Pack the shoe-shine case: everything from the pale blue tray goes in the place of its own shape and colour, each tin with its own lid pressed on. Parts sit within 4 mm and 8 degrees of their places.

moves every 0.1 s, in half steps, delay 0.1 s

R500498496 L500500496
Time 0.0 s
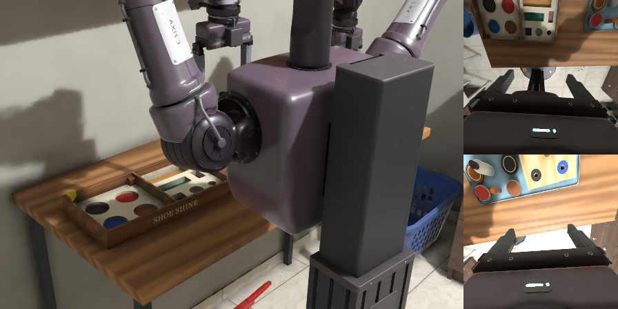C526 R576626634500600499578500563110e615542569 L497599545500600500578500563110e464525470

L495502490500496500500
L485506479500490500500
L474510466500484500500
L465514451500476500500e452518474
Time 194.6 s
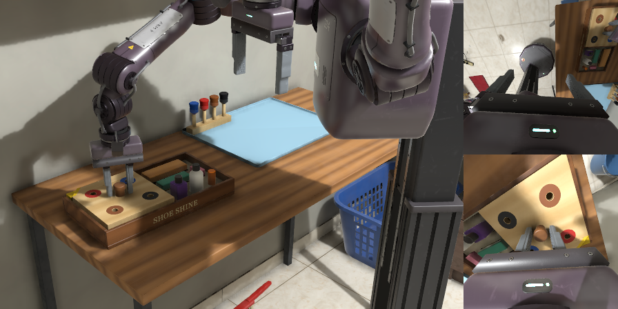C526 R437666539500600500406500467037e485564587 L513579487500600500444500583110e549510417

hold
R504490502
R504474502
R504456502500502500500
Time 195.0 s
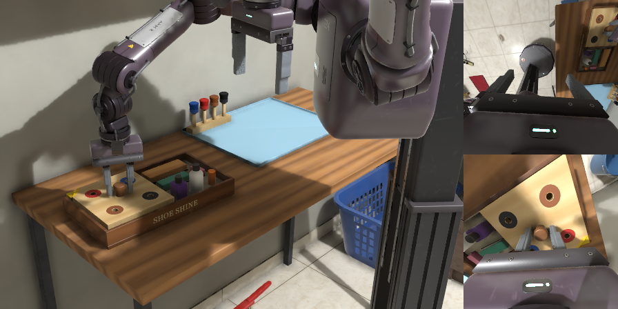C526 R437663539500600500406500467037e485562588 L513579487500600500444500583110e549510417

R506442504
R510446523500508502500
R522466550500518504500
R533482573500528504500
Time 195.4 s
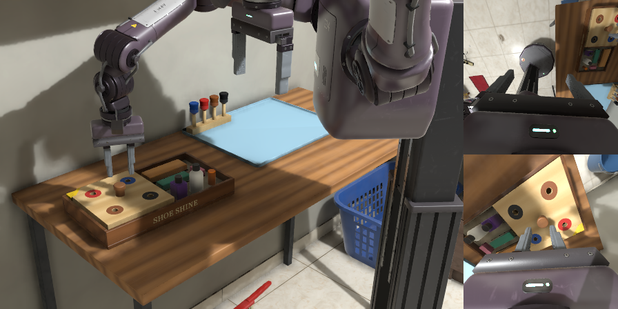C526 R440653544498600501403499474037e487557597 L513579486500600500444500583110e549510417

R536490585498532506500e530492584
R538494589498534506500
R540494587498534506500
R538494587498534506500
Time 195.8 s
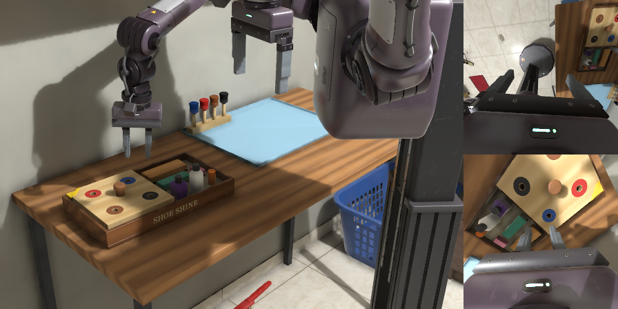C526 R448651564494600500400494500037e496556618 L513579487500600500444500583110e549510417

R538494587498534506500
R538494587498534506500
R538494585498534506500e565502565
R538494587498534506500e572506561
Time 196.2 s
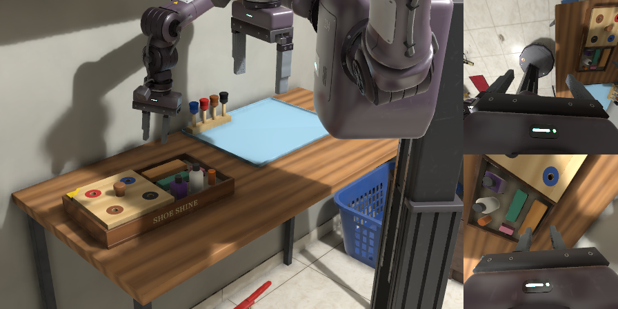C526 R456650584489599500404489527037e510557635 L513579487500600500444500583110e548510417

R538494585496532506500e576510556
R540496585496532506500
R538494587496534506500
R538494587496534506500
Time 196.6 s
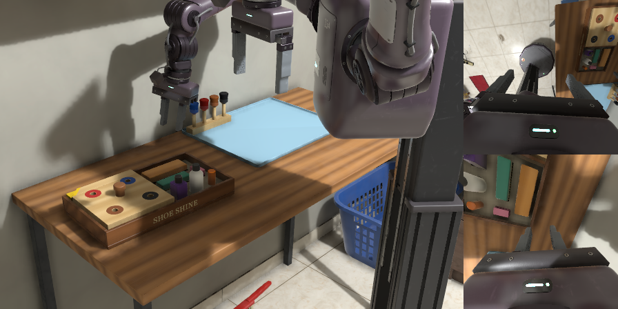C526 R464649603484599500415486551037e530560648 L513579487500600500444500583110e548510417

R538492585496534506500
R538492583494532506500
R538494585494532506500
R538494587494534506500
